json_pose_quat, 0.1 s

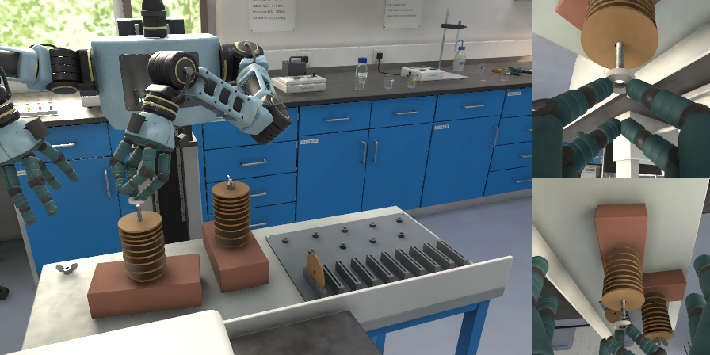R 522 -232 224, 7 37 -93, -99 17 0, 112, tips 19 -66 131, 19 66 131, -19 66 131, -19 -66 131. L 550 -102 227, 32 -43 -84, 79 62 -1, 9, tips 18 11 130, 19 -14 130, -19 -6 128, -19 6 128. Base. Camera 1255 -88 534, -87 28 -39, 31 95 0
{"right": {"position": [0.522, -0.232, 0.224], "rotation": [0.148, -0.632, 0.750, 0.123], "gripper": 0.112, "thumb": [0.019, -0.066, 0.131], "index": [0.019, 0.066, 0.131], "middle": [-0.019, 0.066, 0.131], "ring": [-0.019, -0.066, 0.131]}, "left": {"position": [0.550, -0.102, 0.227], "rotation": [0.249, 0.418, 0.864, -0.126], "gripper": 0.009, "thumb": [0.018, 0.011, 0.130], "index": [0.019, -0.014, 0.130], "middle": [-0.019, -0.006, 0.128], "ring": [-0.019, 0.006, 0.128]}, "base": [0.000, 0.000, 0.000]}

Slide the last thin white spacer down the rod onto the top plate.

{"right": {"rotation": [0.148, -0.632, 0.750, 0.122]}, "left": {"position": [0.551, -0.103, 0.225], "rotation": [0.217, 0.422, 0.873, -0.114], "gripper": 0.000, "thumb": [0.018, 0.003, 0.127], "index": [0.019, -0.001, 0.125], "middle": [-0.019, 0.001, 0.125], "ring": [-0.019, -0.001, 0.125]}}
